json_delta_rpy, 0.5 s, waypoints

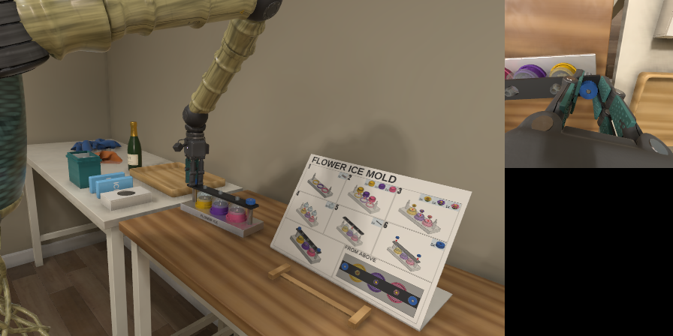R 725 -73 115, 0 1 -100, 53 85 1, 28. Base. Camera -173 -769 451, 86 44 -25, 47 -88 6

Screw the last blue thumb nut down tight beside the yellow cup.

{"arm": {"position": {"x": 0.5, "y": -2.4, "z": 0.7}, "rotation": {"roll": -0.3, "pitch": -0.2, "yaw": -49.0}, "grip": 0.14}}
